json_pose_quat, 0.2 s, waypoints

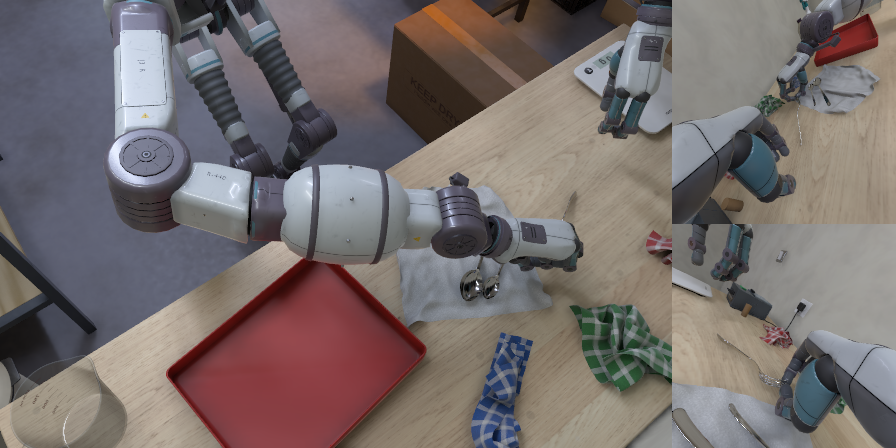R 920 83 884, 23 29 -93, 59 72 37, 0, tips 25 47 133, 28 65 135, 9 55 82. L 783 335 976, 1 0 -100, -71 70 -1, 34, tips 21 -31 153, 29 -85 155, 6 -85 155. Base. Camera 1067 -472 1790, -41 29 -87, 58 81 0
{"right": {"position": [0.920, 0.083, 0.884], "rotation": [0.061, 0.332, 0.924, 0.179], "gripper": 0.000, "thumb": [0.025, 0.047, 0.133], "index": [0.028, 0.065, 0.135], "middle": [0.009, 0.055, 0.082]}, "left": {"position": [0.783, 0.335, 0.976], "rotation": [0.005, -0.387, 0.922, -0.001], "gripper": 0.034, "thumb": [0.021, -0.031, 0.153], "index": [0.029, -0.085, 0.155], "middle": [0.006, -0.085, 0.155]}, "base": [0.000, 0.000, 0.000]}

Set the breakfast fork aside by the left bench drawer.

{"right": {"position": [0.908, 0.107, 0.885], "rotation": [0.061, 0.331, 0.923, 0.184], "thumb": [0.025, 0.049, 0.132], "index": [0.028, 0.063, 0.134]}, "left": {"position": [0.782, 0.342, 0.977], "rotation": [0.006, -0.387, 0.922, -0.001]}}
